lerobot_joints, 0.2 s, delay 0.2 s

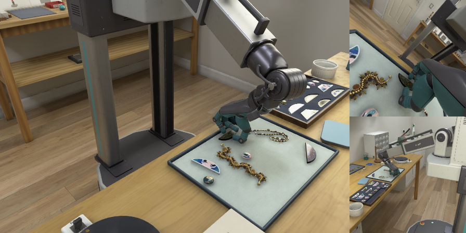R joints 14 67 162 -9 -105 166, 508 -157 752, -3 0 -100, -100 -2 3, 9, tips 17 28 104, 18 68 105, 7 36 86, -9 31 78, -18 32 70. Torso joints 697. Base. Camera 895 -716 1234, -62 57 -53, 67 74 0
{"j1.pos": 13.7, "j2.pos": 67.3, "j3.pos": 162.3, "j4.pos": -9.4, "j5.pos": -104.9, "j6.pos": 166.0, "grip.pos": 10, "thumb_x.pos": 17.2, "thumb_y.pos": 28.1, "thumb_z.pos": 104.1, "index_x.pos": 17.8, "index_y.pos": 67.8, "index_z.pos": 105.1, "middle_x.pos": 6.7, "middle_y.pos": 36.1, "middle_z.pos": 86.4, "ring_x.pos": -8.7, "ring_y.pos": 30.9, "ring_z.pos": 78.2, "little_x.pos": -17.9, "little_y.pos": 32.0, "little_z.pos": 69.6, "t1.pos": 696.8, "forward.pos": 0.0, "left.pos": 0.0, "turn_left.pos": 0.0}

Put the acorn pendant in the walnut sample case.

{"j1.pos": 13.8, "j2.pos": 67.3, "j3.pos": 162.8, "j4.pos": -9.4, "j5.pos": -104.8, "j6.pos": 166.0, "grip.pos": 2, "thumb_x.pos": 17.2, "thumb_y.pos": 33.1, "thumb_z.pos": 104.1, "index_x.pos": 17.8, "index_y.pos": 62.8, "index_z.pos": 105.0, "middle_x.pos": 6.7, "middle_y.pos": 36.2, "middle_z.pos": 86.5, "ring_x.pos": -8.8, "ring_y.pos": 30.7, "ring_z.pos": 77.6, "little_x.pos": -17.7, "little_y.pos": 32.2, "little_z.pos": 70.4, "t1.pos": 696.8, "forward.pos": 0.1, "left.pos": 0.1, "turn_left.pos": 0.0}
